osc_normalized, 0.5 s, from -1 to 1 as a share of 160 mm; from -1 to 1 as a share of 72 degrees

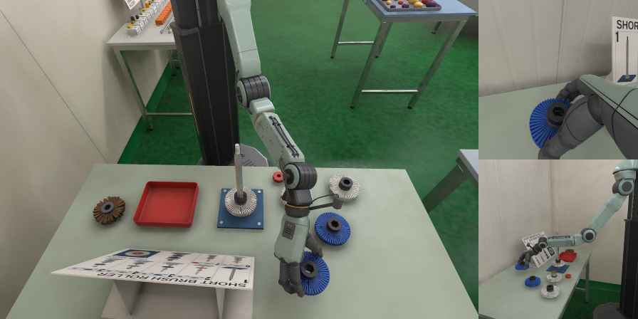R 794 -254 82, 48 12 -87, 25 -97 0, 101, tips 19 -5 150, 31 115 150, 8 115 150, -14 50 68. Base. Camera 867 -500 783, -55 36 -75, 58 81 -4

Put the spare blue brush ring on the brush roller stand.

[-0.001, -0.001, 0.024, 0.000, 0.000, 0.000, -0.50, 0.000, 0.000, 0.000, 0.000, 0.000, 0.000, 0.000, 0.000, 0.000, 0.000, 0.000, 0.000, 0.000, 0.000, 0.000]
